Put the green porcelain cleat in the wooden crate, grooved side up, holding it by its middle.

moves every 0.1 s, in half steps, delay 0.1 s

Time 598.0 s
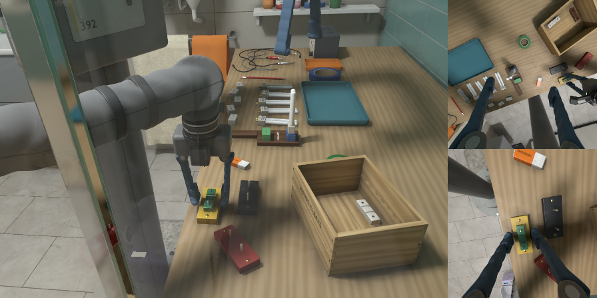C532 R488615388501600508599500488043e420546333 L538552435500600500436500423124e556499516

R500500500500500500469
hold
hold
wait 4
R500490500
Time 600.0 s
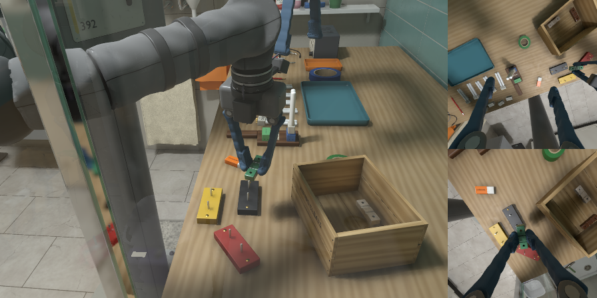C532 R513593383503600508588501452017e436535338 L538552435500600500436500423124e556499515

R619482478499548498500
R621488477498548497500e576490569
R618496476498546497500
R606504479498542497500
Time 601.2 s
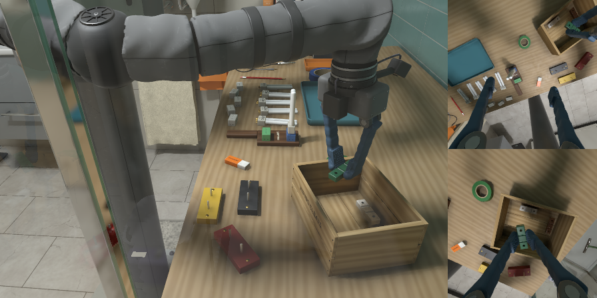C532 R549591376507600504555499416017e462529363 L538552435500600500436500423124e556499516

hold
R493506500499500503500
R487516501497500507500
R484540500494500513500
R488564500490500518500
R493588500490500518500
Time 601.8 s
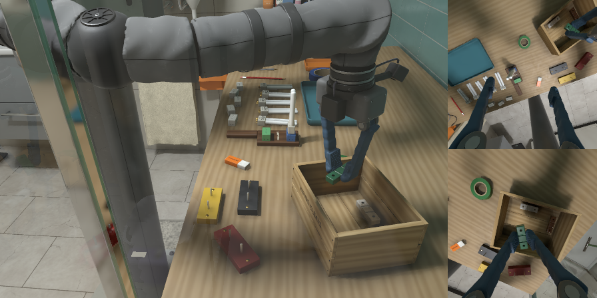C532 R548594376505600503555500416017e462530364 L538552435500600500436500423124e556499516

R496598500489500513500
R497594499
R500580500
R500560500
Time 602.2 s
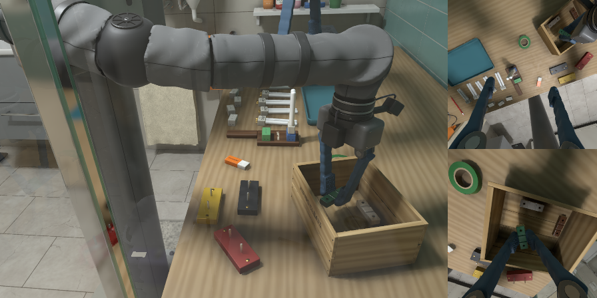C532 R547608376496600498554501416017e467534374 L538552435500600500436500423124e556499516

R501542502500500500500
R500526500
R502516499
hold
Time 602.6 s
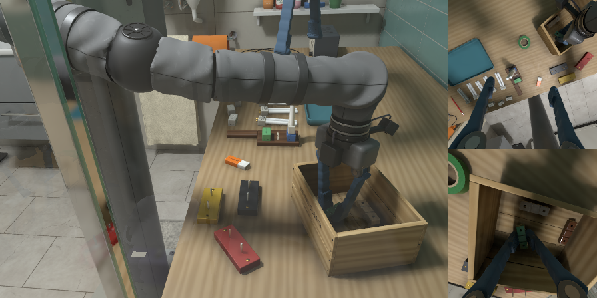C532 R547617376495600497554500416017e468538378 L538552435500600500436500423124e556499516

R500504500500500500513
R500502500
hold
hold
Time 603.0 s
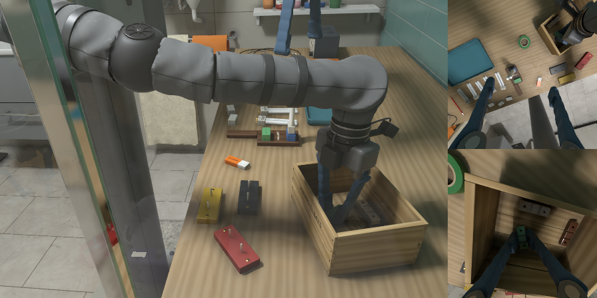C532 R547617376495600497554500416017e468538379 L538552435500600500436500423124e556499516

hold
hold
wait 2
R500490500
R500472500
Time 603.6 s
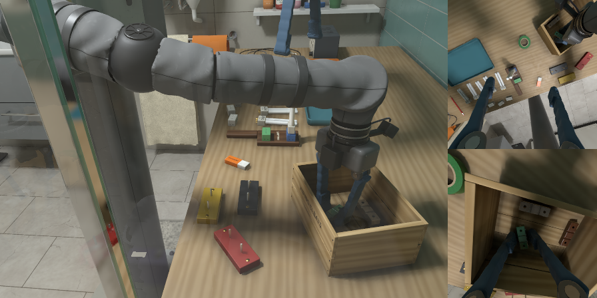C532 R547618376495600497555500416030e468538379 L538552435500600500436500423124e556499516

R500440500
R500410500
R500384500
R500370500
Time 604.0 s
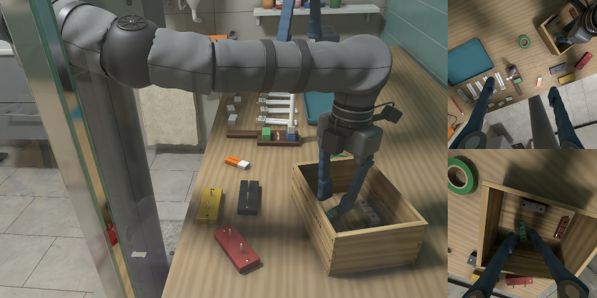C532 R547608376496600497554500416030e467534375 L538552435500600500436500423124e556499516

R498372501
R498384501501500502540
R498410501501500502540
R500436500500500500540
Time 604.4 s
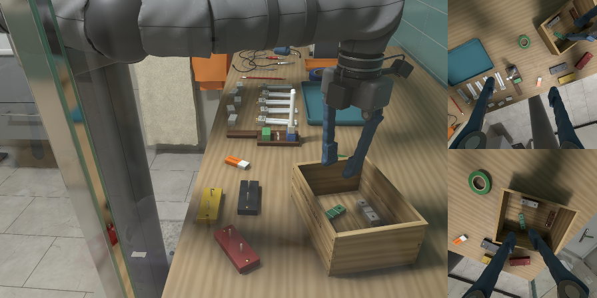C532 R547588376496600497555500416030e467523370 L538552435500600500436500423124e556499516

R500464500500500500540
R500482500500500500540
R500494500501500502540
R500500500501500502540
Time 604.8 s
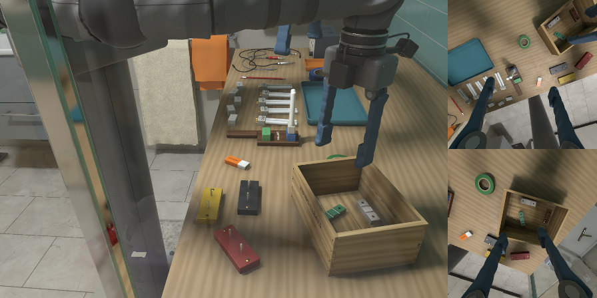C532 R547581376496600497555500416070e467518369 L538552435500600500436500423124e556499516

R500500500500500500540
R500500500500500500540
R499500498500500500517
hold
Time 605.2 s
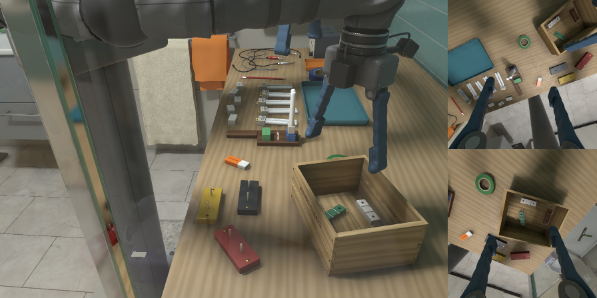C532 R547581376495600497554500416124e467518369 L538552435500600500436500423124e556499516

hold
R500500500
hold
hold
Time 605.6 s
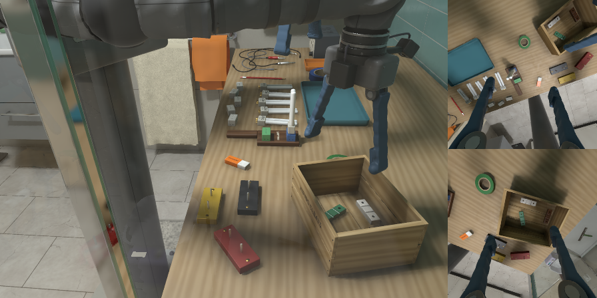C532 R547581376495600498554500416124e467518369 L538552435500600500436500423124e556499516

hold
hold
hold
hold
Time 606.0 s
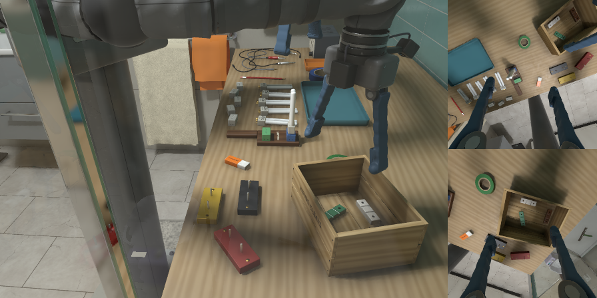C532 R547581376495600497554500416124e467518370 L538552435500600500436500423124e556499516

done
